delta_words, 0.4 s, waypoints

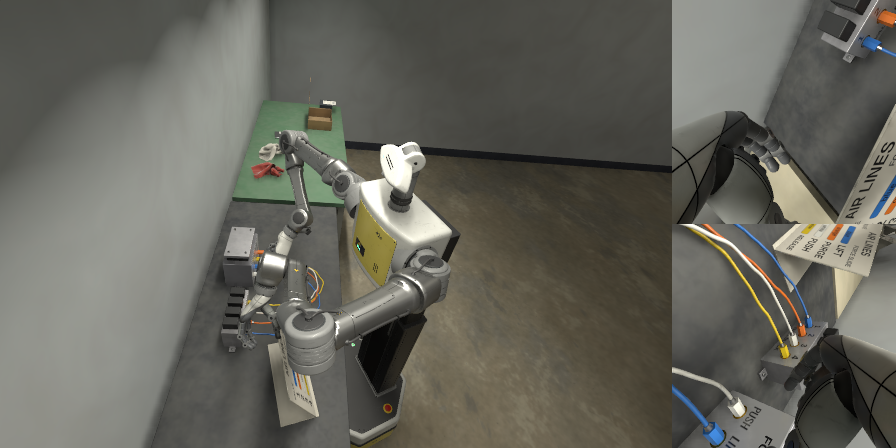R -178 1086 999, -69 70 18, 1 26 -97, 42, tips 12 11 131, 16 91 132, 7 47 80, -11 44 71. L -117 953 548, 43 71 -56, 89 -43 15, 64, tips 12 -11 134, 25 -91 136, 7 -91 135, -12 -92 131. Base. Camera 2108, 7 65 75, 99 -10 0

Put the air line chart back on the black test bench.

R right 33 up 15 away 137 cw 11 open 1t500500500i500500500m500500500r500500500 L right 1 down 1 open 1t500500500i500500500m500500500r500500500 B500500500
